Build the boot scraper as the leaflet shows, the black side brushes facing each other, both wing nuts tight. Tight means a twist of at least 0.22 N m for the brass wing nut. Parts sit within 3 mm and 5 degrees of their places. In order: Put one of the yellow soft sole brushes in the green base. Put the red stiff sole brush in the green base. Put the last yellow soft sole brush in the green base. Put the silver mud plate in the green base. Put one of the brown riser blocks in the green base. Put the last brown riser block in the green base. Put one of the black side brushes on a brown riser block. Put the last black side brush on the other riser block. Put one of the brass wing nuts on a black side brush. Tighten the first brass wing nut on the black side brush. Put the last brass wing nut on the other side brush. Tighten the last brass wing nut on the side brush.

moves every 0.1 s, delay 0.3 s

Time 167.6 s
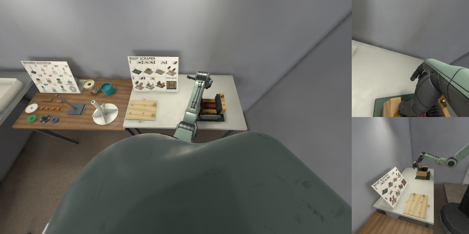C562 R556687412499600500558500581044t521513648i520601648m508552589r487549579e516647305

R477503494t497494500
R476502506t498494500
R483502517t500495500
R493501522t501497500
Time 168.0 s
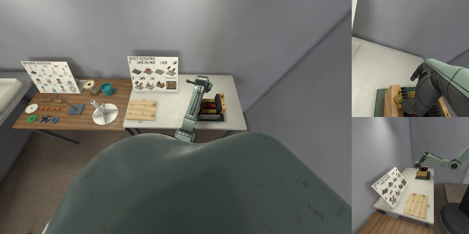C562 R553687404500600500558500581040t518517648i520601648m508552589r487549579e514652297

R503500520
R509500516t502503500
R513501512t502506500
R515501508t502509500
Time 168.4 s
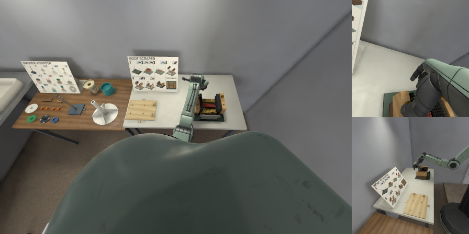C562 R547688410500600500558500582049t514508647i520601648m508552589r487549579e512650301

R516500505t500513500
R516501504t501516499
R514501503t501519499
Rt495522499
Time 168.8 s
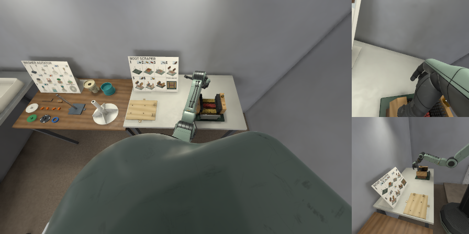C562 R552688414499600499558501582057t521500648i520601648m508552589r487549579e515646307

R510501505t493524498
R509501505t492526498
Rt493528498
Rt493530497
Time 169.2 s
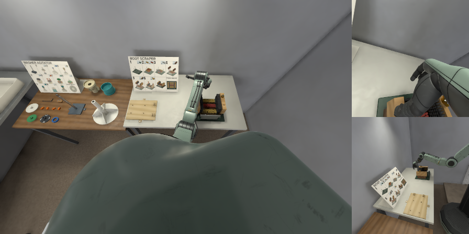C562 R554688414499600499558501581058t527499648i520601648m508552589r487549579e517646307

Rt493530497
R508500505t493531496
R502500502
R496499498t493529496
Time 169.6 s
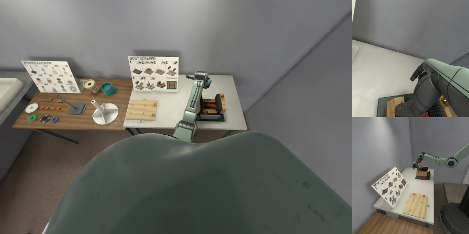C562 R554688414499600499558501581055t528503648i520601648m508552589r487549579e517646307

R493499496t494526497
R492495495t501521497
R495482495501499499500t497516498
R498471493503499499500t498506499
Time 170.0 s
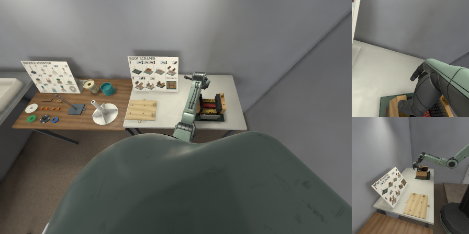C562 R550688412499600500558501581042t525515647i520601648m508552589r487549579e515648304

R495466487507500498500t495489502
R492465481511500497500t497481502
R492468480511500496500t496483502
R494474483510500497500t499490501
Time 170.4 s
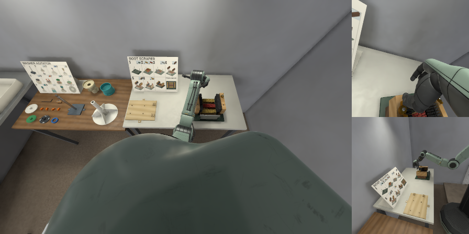C562 R548678410501600504558496582026t523532645i520601648m508552589r487549579e512650301

R497482488507500498500
R499490492504500498500
R500496496t499499500
hold
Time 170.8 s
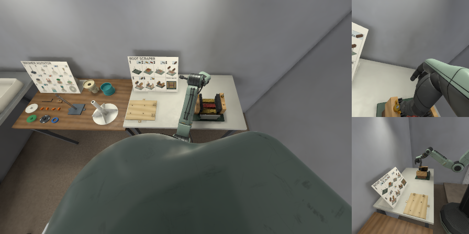C562 R545664403506598521557479579045t519512648i520601648m508552589r487549579e510656292

hold
Rt501500500
hold
hold
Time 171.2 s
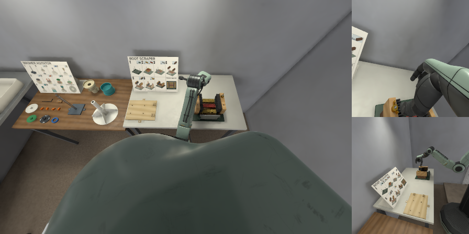C562 R545662401507597523557477579046t519511648i520601648m508552589r487549579e509657289

hold
hold
hold
hold
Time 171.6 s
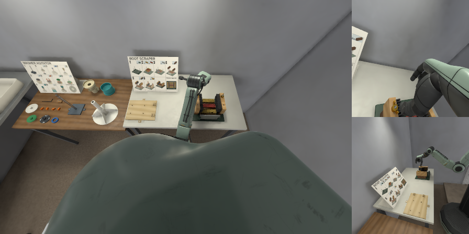C562 R545662401507597523557477579046t520511648i520601648m508552589r487549579e509657289

hold
hold
hold
hold
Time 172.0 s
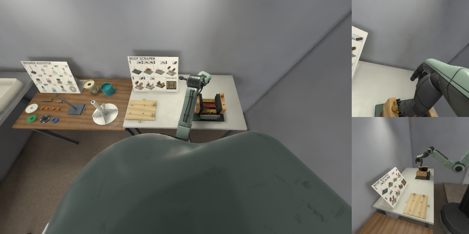C562 R545662401507597523557477579046t520511648i520601648m508552589r487549579e509657289

done
